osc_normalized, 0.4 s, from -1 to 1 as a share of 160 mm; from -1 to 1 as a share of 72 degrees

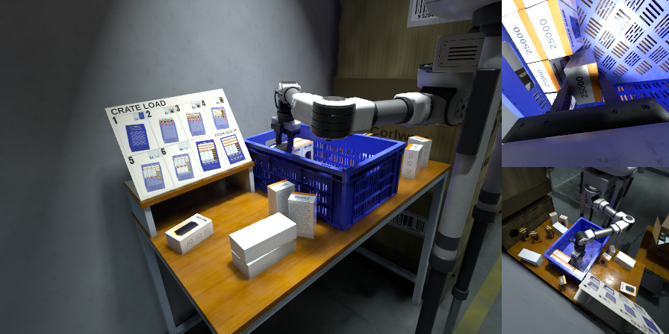R 689 180 976, 14 1 -99, -99 -3 -14, 47. Base. Camera -55 861 1327, 76 -53 -39, -60 -80 -9

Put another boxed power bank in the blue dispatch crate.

[0.000, 0.002, -0.041, 0.003, 0.000, -0.007, 0.25, 0.000, 0.000, 0.000]
